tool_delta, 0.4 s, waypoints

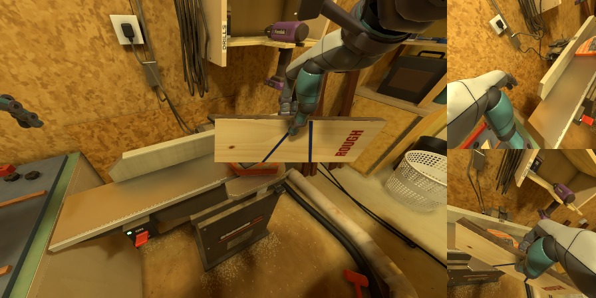R 150 167 290, 0 100 0, 0 0 100, 13, tips 22 40 153, 32 72 155, 5 74 154. L -422 173 198, -1 100 0, 0 0 -100, 119, tips 22 32 141, 30 -148 142, 6 -148 143. Base. Head 0 40. Camera 1259, 0 64 77, 100 0 0

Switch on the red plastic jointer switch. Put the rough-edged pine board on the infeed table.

R502510502497500497487t504533487i497478491m501489495 L496498500485515485499t500494503i500508505m500507505 B500500500 E500500
